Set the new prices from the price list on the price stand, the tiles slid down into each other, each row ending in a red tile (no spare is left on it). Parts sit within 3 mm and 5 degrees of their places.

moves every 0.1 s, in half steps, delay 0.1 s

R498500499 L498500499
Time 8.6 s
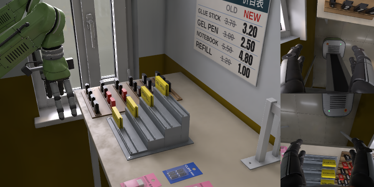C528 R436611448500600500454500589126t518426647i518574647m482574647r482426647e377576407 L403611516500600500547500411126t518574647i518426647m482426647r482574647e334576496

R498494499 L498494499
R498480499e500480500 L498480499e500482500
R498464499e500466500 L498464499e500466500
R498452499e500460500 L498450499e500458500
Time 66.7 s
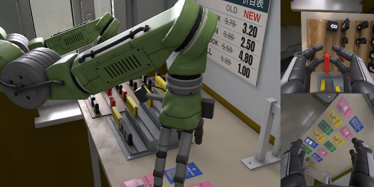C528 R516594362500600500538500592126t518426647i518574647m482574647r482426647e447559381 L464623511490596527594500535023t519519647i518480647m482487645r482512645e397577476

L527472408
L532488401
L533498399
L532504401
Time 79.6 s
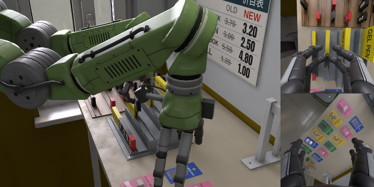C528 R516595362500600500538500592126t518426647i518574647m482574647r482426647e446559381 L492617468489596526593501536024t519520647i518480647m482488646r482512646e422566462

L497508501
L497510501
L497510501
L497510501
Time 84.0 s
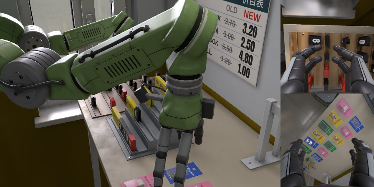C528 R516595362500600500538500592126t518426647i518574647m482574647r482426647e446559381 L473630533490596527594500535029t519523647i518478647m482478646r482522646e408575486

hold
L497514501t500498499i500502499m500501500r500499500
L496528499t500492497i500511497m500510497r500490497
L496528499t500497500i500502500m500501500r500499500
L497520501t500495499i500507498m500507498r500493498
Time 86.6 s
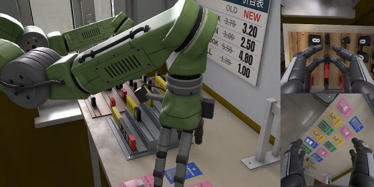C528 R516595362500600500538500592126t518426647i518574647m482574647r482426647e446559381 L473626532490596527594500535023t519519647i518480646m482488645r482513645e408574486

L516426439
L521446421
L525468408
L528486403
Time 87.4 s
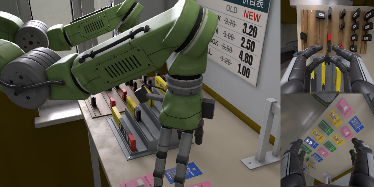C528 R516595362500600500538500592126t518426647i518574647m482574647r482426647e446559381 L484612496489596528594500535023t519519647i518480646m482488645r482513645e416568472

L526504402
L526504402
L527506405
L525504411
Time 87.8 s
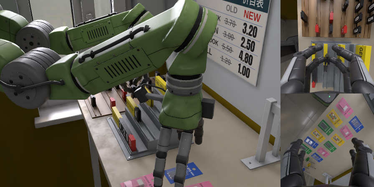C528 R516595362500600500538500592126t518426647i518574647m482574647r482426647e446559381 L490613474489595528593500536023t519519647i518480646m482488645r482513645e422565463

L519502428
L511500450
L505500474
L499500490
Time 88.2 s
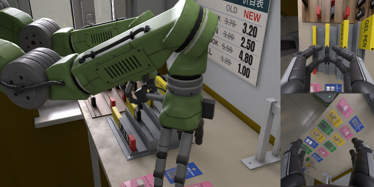C528 R516595362500600500538500592126t518426647i518574647m482574647r482426647e446559381 L494614461489595528593500536023t519519647i518480646m482488645r482513645e425563458

L498498496500500500500
hold
hold
hold
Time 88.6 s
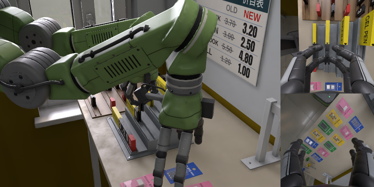C528 R516594362500600500538500592126t518426647i518574647m482574647r482426647e446559381 L495614459489595528594500535023t519519647i518480646m482488645r482513645e426562458

hold
hold
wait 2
L496500502
L494504506
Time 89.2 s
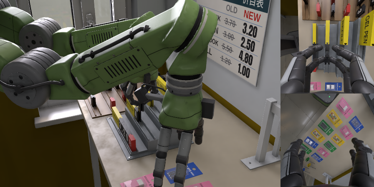C528 R516595362500600500538500592126t518426647i518574647m482574647r482426647e446559381 L495614460489595528594500535023t519519647i518480646m482488645r482513645e426562458

L493506507
L494506508
L494506508
L495506504
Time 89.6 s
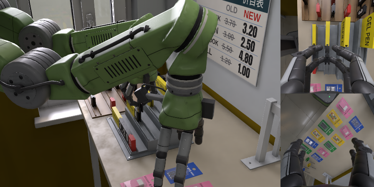C528 R516595362500600500538500592126t518426647i518574647m482574647r482426647e446559381 L494616461489595528593501536023t519519647i518480646m482488645r482513645e425564458

L497504501
L497504501
L496504502
L496504502
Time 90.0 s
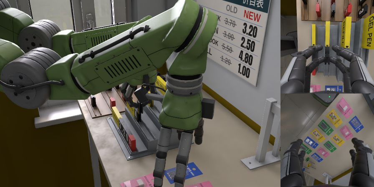C528 R516595362500600500538500592126t518426647i518574647m482574647r482426647e446559381 L494617461489595528594500535023t519519647i518480646m482488645r482513645e425564459

L497506501
L497508501
L497508501
L497508501
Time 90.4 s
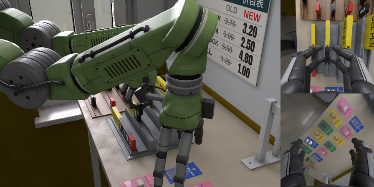C528 R516595362500600500538500592126t518426647i518574647m482574647r482426647e446559381 L494619461489595528593501535023t519519647i518480646m482488645r482513645e425565459

L497510501
L496510499
L496510499
L496510502
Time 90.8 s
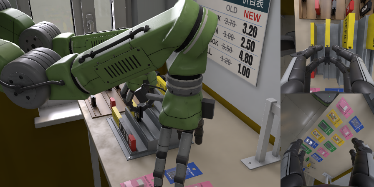C528 R516595362500600500538500592126t518426647i518574647m482574647r482426647e446559381 L494621461489595528593501535023t519519647i518480646m482488645r482513645e425565459

L496510502
L497510501
L497510501
L497510501
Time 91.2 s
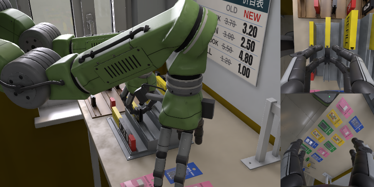C528 R516595362500600500538500592126t518426647i518574647m482574647r482426647e446559381 L494624462489595528594501535023t519519647i518480646m482488645r482513645e425566459

L497508501
L497508501
L497510501
L497510501
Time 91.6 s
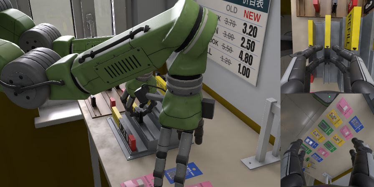C528 R516595362500600500538500592126t518426647i518574647m482574647r482426647e446559381 L494627461489595528593501536023t519519647i518480646m482488645r482513645e425567459

hold
hold
hold
Lm500514494r500486494
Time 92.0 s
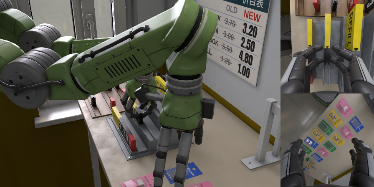C528 R516595362500600500538500592126t518426647i518574647m482574647r482426647e446559381 L494628461489595528594500535023t519519647i518480646m482488645r482513645e425567459

Lm500506498r500494498
L497498501m500499500r500501500
L497496501t500501500i500499500
L497492501t500503500i500497500m500499500r500502500
L497488501t500503500i500496500m500498500r500502500
L497476501i500498500
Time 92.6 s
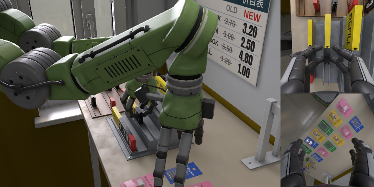C528 R516595362500600500538500592126t518426647i518574647m482574647r482426647e446559381 L494626461489596528593500535027t519522647i518478646m482485645r482515645e425567459

L496466499i500501500m500498500r500502500
L496460502i500501500m500495501r500505501
L494462506500498500500m500494501r500505501
L490472515500492500500r500504501
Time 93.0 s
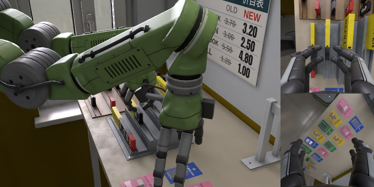C528 R516595362500600500538500592126t518426647i518574647m482574647r482426647e446559381 L494619462490596527593500536028t519522647i518478646m482481646r482519646e424565459

L485484523498486499500
L479492536498480496500
L474496547499476494500i500499500r500501500
L468500556498472496500
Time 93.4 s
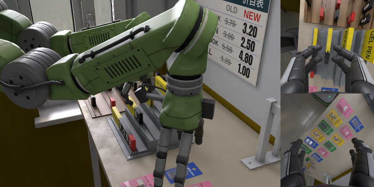C528 R516595362500600500538500592126t518426647i518574647m482574647r482426647e446559381 L491617468489596525589498546028t519522647i518478646m482479646r482521646e422566462

L466500559496468495500m500499500
L466500562496466495500
L466500562498466496500
L468500560498466496500
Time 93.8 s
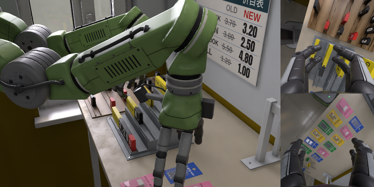C528 R516595362500600500538500592126t518426647i518574647m482574647r482426647e446559381 L484617480487597519575497566029t519522647i518477646m482478646r482522646e417570468

L466500559498466496500
L466502559498466496500
L468506560497468498500
L468506560498468499500
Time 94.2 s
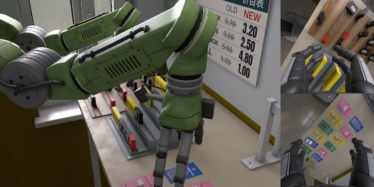C528 R516595362500600500538500592126t518426647i518574647m482574647r482426647e446559381 L476618495486598513553497585029t519522647i518477646m482478646r482522646e411573476

L468506560498466499500
L468508560498466499500
L469510558498466499500
L469512558498466499500
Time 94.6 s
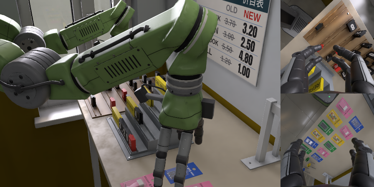C528 R516595362500600500538500592126t518426647i518574647m482574647r482426647e446559381 L470620508484598507529498596029t519522647i518477646m482478646r482522646e407575482

L469512558498466499500
L469510558499466502500
L470510559499466502500
L470512559499468502500
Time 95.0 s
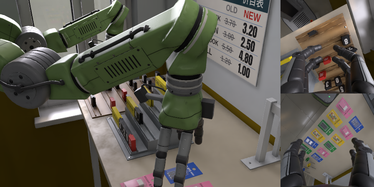C528 R516595362500600500538500592126t518426647i518574647m482574647r482426647e446559381 L464622520483598501504499600029t519522647i518477646m482478646r482522646e406576487

L471512558499468502500
L471512555499468502500
L474512550499470502500
L478516541502476501500
